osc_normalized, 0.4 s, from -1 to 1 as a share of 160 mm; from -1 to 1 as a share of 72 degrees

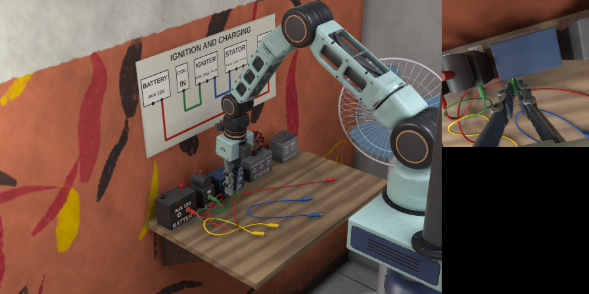R 607 -12 50, 12 0 -99, 1 -100 0, 10. Base. Camera -481 1093 986, 63 -62 -46, -72 -70 -5

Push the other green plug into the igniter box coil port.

[0.059, 0.003, 0.001, 0.000, 0.000, 0.000, 1.00, 0.000, 0.000, 0.000]
